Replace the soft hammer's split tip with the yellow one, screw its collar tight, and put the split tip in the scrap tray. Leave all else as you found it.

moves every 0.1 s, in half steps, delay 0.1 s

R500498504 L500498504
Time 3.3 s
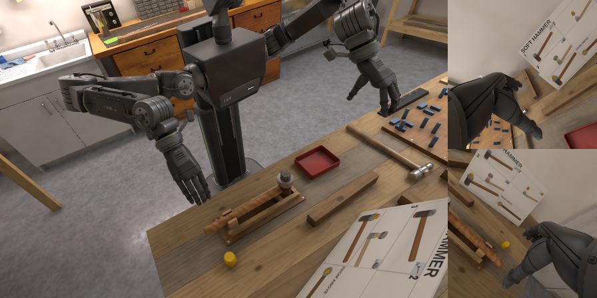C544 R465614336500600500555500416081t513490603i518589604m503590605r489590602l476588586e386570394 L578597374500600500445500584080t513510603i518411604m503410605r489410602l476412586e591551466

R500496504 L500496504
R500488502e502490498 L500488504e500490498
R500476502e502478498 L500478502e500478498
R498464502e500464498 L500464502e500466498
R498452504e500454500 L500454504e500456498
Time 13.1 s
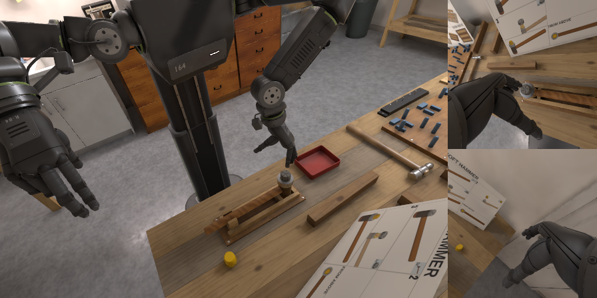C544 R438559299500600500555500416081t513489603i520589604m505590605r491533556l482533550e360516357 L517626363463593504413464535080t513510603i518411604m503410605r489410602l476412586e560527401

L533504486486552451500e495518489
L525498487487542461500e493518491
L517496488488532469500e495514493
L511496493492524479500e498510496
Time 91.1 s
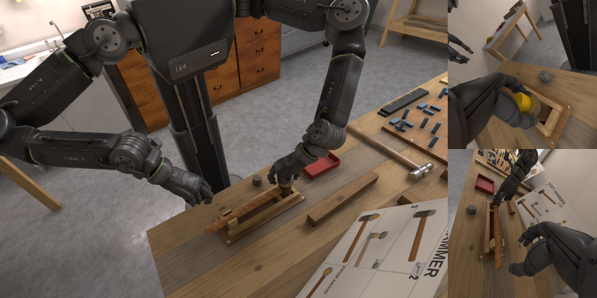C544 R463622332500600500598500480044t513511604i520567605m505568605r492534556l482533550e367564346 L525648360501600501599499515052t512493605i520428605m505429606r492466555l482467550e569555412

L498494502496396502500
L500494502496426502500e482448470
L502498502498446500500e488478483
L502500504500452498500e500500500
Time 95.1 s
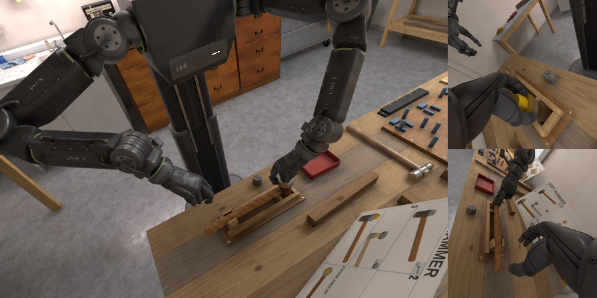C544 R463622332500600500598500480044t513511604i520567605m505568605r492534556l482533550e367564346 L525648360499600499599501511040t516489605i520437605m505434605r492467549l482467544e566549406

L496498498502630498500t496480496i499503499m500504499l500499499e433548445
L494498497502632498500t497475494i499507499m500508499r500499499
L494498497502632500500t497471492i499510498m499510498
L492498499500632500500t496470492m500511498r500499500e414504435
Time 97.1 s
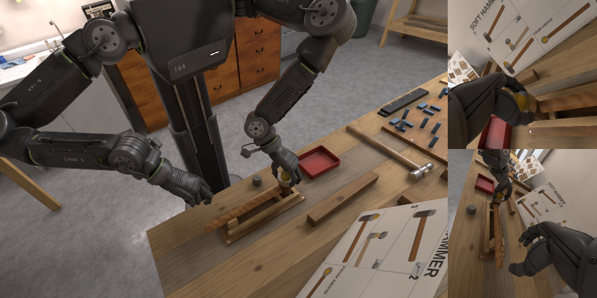C544 R462622332500600500598500480044t513511604i520567605m505568605r492534556l482533550e367564346 L524648359500600501424500565040t513486604i520435605m505432605r492464547l482465543e554550395

Li499509499
hold
Lt499484497i499507499m500509498
L502498504500498502500t500495500i500502500m500503500
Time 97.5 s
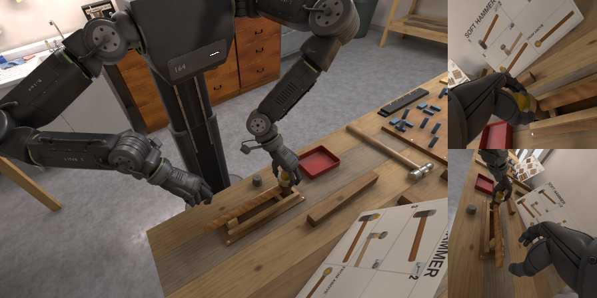C544 R462622332500600500598500480044t513511604i520567605m505568605r492534556l482533550e367564346 L524648360501600500429501570040t513485604i520434606m505431605r492464547l482465543e556550396

L502498504500492502500t500501500i500499500m500499500e507510507
L500500504500474500500t500501500e500522504
L502500504500452500500t499501500i500498500m500498500
L500500504500420500500t499502500i499498500m500498500e465520476
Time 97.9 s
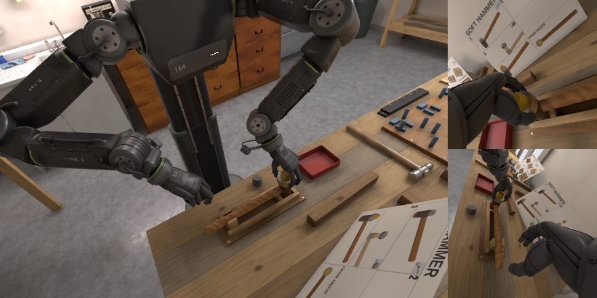C544 R462622332500600500598500480044t513511604i520567605m505568605r492534556l482533550e367564346 L524648360500600500425500566044t514488605i521432606m506430606r492464547l482465543e557552397

L500500502500392500500t500506500i499496500m500495500r500500501l500500501e436498453
L498498502500376500500t500506500m500497500r500502503l501502502e421480443
L498496500500368500500t500504500i500498500m500500499r500501505l500502504e422480449
L498496500500368498500t499501500m500503500r500501503l500501503e433490461
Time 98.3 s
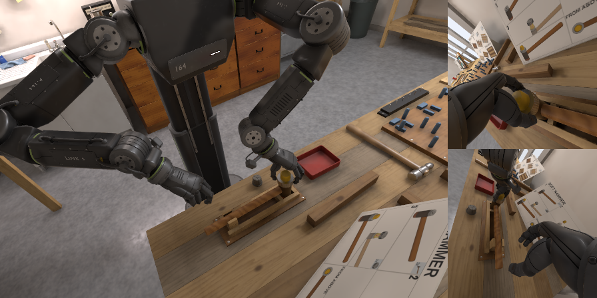C544 R463622332500600500598500480044t513511604i520567605m505568605r492534556l482533550e367564346 L525648360500600500401500514052t513492605i520428606m506426606r492465548l482466544e548553391

L498496500500366500500i500501500r500500502l500500502e449498474
L498498502500368500500t500499500r500500502l500500501e464506484
L498498502500368500500l500500501e479512492
L500498502500368500500l500500501e494518499
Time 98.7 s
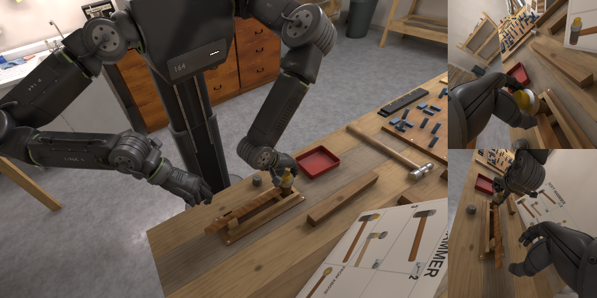C544 R462622332500600500598500480044t513511604i520567605m505568605r492534556l482533550e367564346 L525648360500600500421500438052t513494605i520429606m506429606r492466552l482467547e539551386

L500498500500366500500r500500502l500500501
L500498500498366500500l500500501
L500500502498368500500r500500502l500500501
L502498504500368500500l501500501
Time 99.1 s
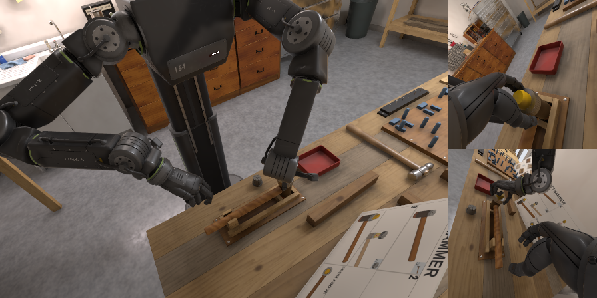C544 R462622332500600500598500480044t513511604i520567605m505568605r492534556l482533550e367564346 L524648360501600500501500400051t513493605i520429606m506429606r492466554l482467548e543556388

L502500504500368502500l501500502
L502498502500366502500e586522569
L504498502498366500500l500500501
L504498502498366500500
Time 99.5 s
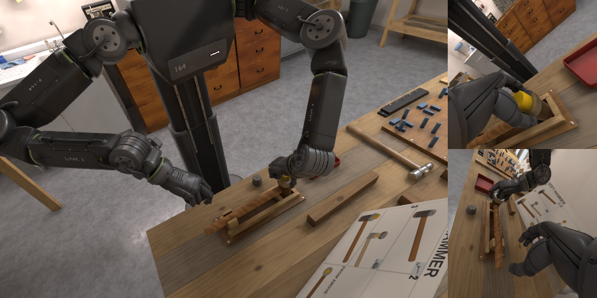C544 R462622332500600500598500480044t513511604i520567605m505568605r492534556l482533550e367564346 L524648360501600500565500424052t513493605i520429606m506429606r492466555l482467550e553558395

L502498502498366502500t500499500
L500498502498366502500
L500498502498366502500
L500498502498368500500
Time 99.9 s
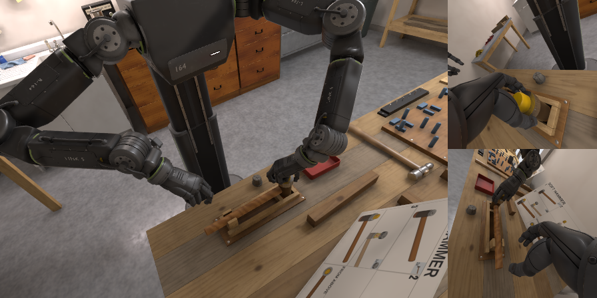C544 R463622332500600500598500480044t513511604i520567605m505568605r492534556l482533550e367564346 L524648360501600501600499495052t513493605i520429606m506429606r492466555l482467550e567557408

L498496502496372502500
L498494502496396502500
L502494502496422502500e487452477
L504496502498442500500e493482489
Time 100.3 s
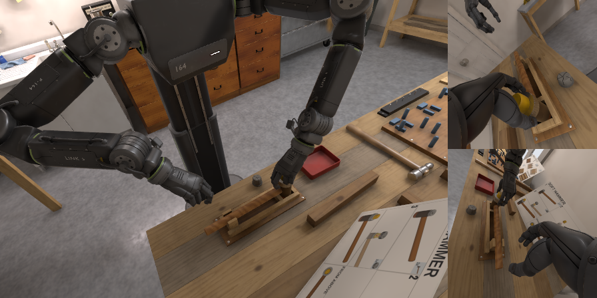C544 R463622332500600500598500480044t513511604i520567605m505568605r492534556l482533550e367564346 L524648360500600501576500565052t512494605i520429606m506429606r492466555l482467550e570546411

L504500504500450498500
L505500506502454498500e502506504
L500500504500442500500e510522515
L498500502498414500500e518556532
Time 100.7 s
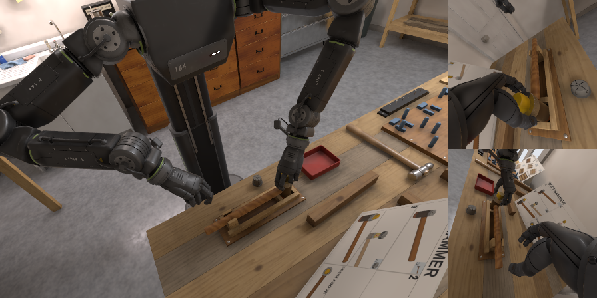C544 R463622332500600500598500480044t513511604i520567605m505568605r492534556l482533550e367564346 L525648359500600500550500587051t512493605i520429606m506429606r492466555l482467550e569544409

L498500502500388500500e520596550
L501500506502374498500e508626553
L503500508502368500500
L503500508500368498500e460590484
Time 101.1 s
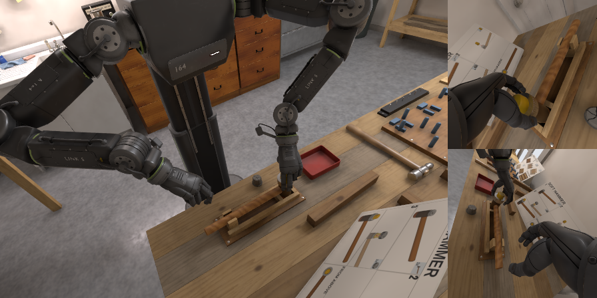C544 R462622332500600500598500480044t513511604i520567605m505568605r492534556l482533550e367564346 L524648359499600500492500600052t513493605i520429606m506429606r492466555l482467550e572557416

L496502504500368500500e431506407
L496500500500372498500e398428351
L502496498497388494500e395404357
L506492497497428492500
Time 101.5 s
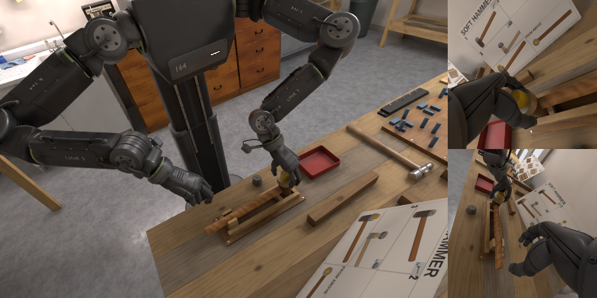C544 R463622332500600500598500480044t513511604i520567605m505568605r492534556l482533550e367564346 L524649360497600501423497564052t513493605i520428606m506427606r492466555l482467550e562563405

L504492500498466496500m499502499e461472462
hold
L502498502500498500500
hold
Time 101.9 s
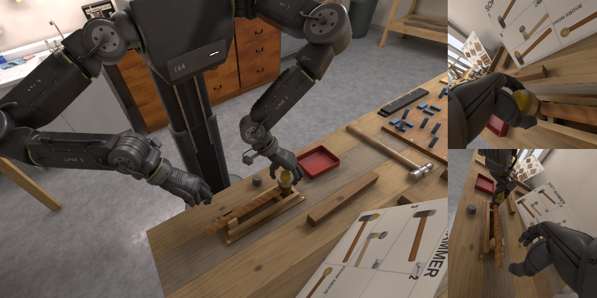C544 R462622332500600500598500480044t513511604i520567605m505568605r492534556l482533550e367564346 L524648360500600500407500536051t513493605i520429606m505429605r492466555l482467550e553555394

L500498500
Lt500497500i500503500m500504501
L500498502500502500500t500491500i500509500m500510501
L500500504500512500500t500489500i500511500m501509501
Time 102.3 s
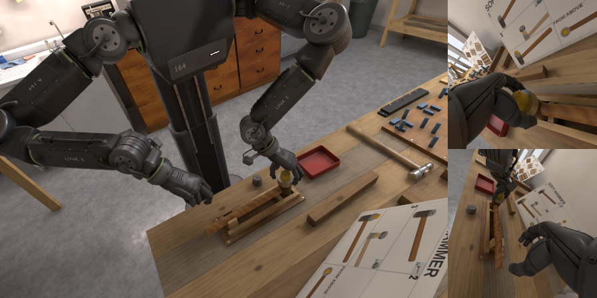C544 R462622332500600500598500480044t513511604i520567605m505568605r492534556l482533550e367564346 L524648360500600500407500536050t513492605i520429606m505429605r492466555l482467550e553554394

L500500504500530500500t500499499i500500499m500501499
L498500504500558500500t500488498i499504499m500506497r500500499l500500499e531494523
L498500502500592502500t501474494i498511498m500513496r500500497l500500498e556500548
L498500504500616502500t502465489i498518497m500518494l501500498e579510577
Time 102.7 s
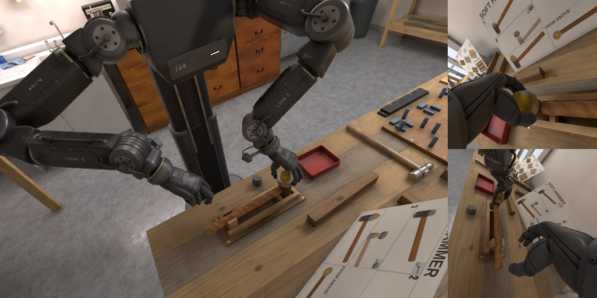C544 R463622332500600500598500480044t513511604i520567605m505568605r492534556l482533550e367564346 L525648360500600501414500551043t513488604i520432605m505432605r492466555l482467550e554553395

L500500504498630502500m500518495l501500498e590514600
L500500504498636502500t504464488i498520496m500521494r500500498l501500498e585518611
L502500504498638500500r500500498e568512601
L502500504498638500500t504464487r500500498l500500498e547496573
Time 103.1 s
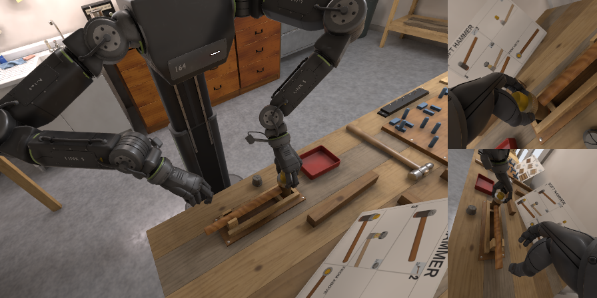C544 R463622332500600500598500480044t513511604i520567605m505568605r492534556l482533550e367564346 L524648360500600501471499596040t512486604i520434605m505433605r492466552l483467547e568555410

L500500502498638502500i499518496r500500498l500500498
L498500500496630504500
L500498498498616504500r500500498l500500498
Re500502500 L500498498498602502500e458454434
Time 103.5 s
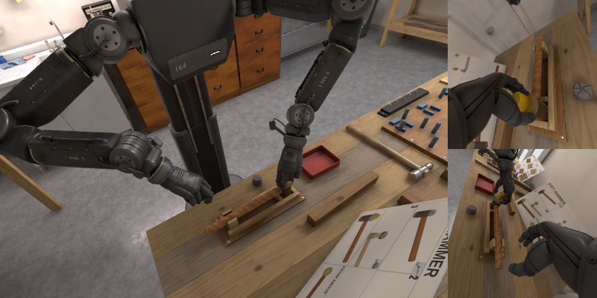C544 R463622332500600500598500480044t513511604i520567605m505568605r492534556l482533550e367564346 L524648360501600500552500586040t513488605i520436605m505434605r492466550l482467545e573550415

Re502502500 L498498498500600500500e462482446
Re500502500 L498498500502612500500m500518494r499499499l500499499e467514461
L498498502502626500500t501461487i498515497m500516495e470542469
L498498502502634498500e469566473
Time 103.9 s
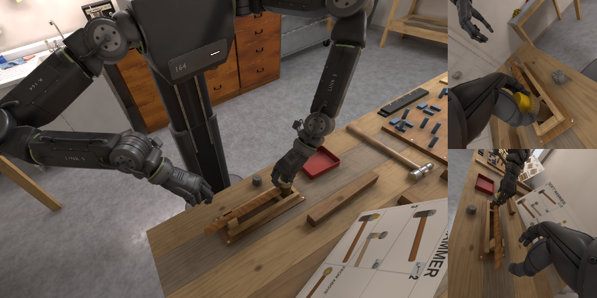C544 R463622332500600500598500480044t513511604i520567605m505568605r492534556l482533550e367564346 L524648360499600499593501537040t515489605i521437605m505436605r492466548l482467544e566545406

L498498502500636498500t500462488i498514497m500515495r500499499l500499500e460574470
L498500502502634498500t500463488e445570462
L498500500502634498500t499464489i498514497r500499499
L498500500502634500500m499515495r500499499l500499499
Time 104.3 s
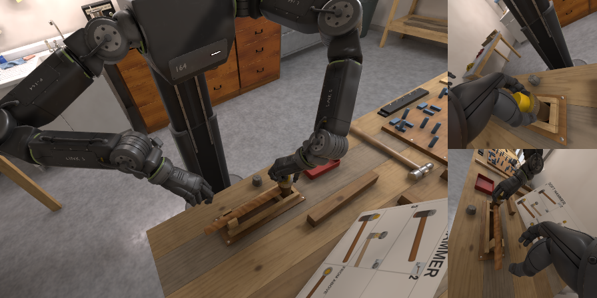C544 R463622332500600500598500480044t513511604i520567605m505568605r492534556l482533550e367564346 L525648360500600499590500457040t514489605i521436605m506435605r491465548l482466543e560556401

L496500500500636500500t500465489
L496498500500636500500i498514497e414486439
L494498501500638500500
L496498500502638498500t500463488m500516495
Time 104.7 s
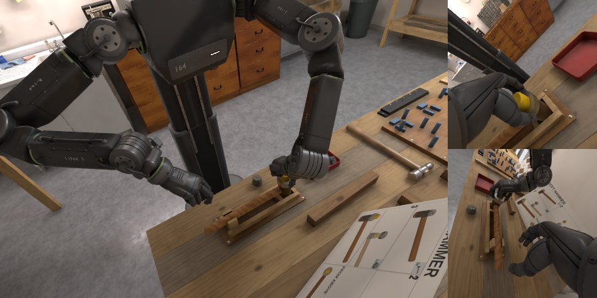C544 R463622332500600500598500480044t513511604i520567605m505568605r492534556l482533550e367564346 L525648360499600499520499402040t514488604i521436605m505435605r492464547l481465542e544556389

L494498501502632498500
L494498503502618498500t500463487i498516496e470480483
L496500502500600500500e489488493
L496500502500582500500i497517496m500518494e500492500
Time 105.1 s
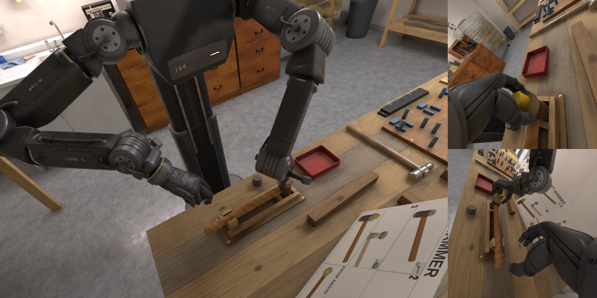C544 R462622332500600500598500480044t513511604i520567605m505568605r492534556l482533550e367564346 L525648360500600500452500412040t514487604i521435605m505434605r492464547l481465542e538553385

L496500502500566500500e504500502
L496500504500554500500
L496500504500546500500i498518496m499520494e506498503
L498500504500542500500t502463487e506502503
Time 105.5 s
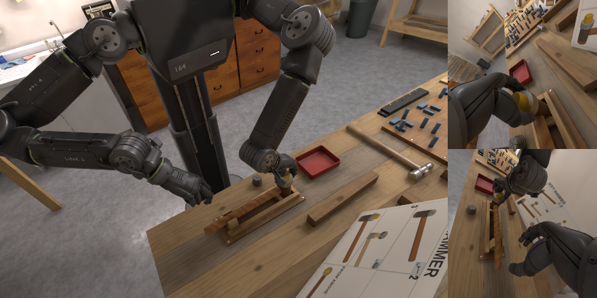C544 R462622332500600500598500480044t513511604i520567605m505568605r492534556l482533550e367564346 L525648360500600500419500441040t513487604i520435605m506433606r492464547l481465542e539552386

L498500504500540500500e513506507
L498500504500540500500
L498500504500540500500e513502507
L498500504500540500500e515502508
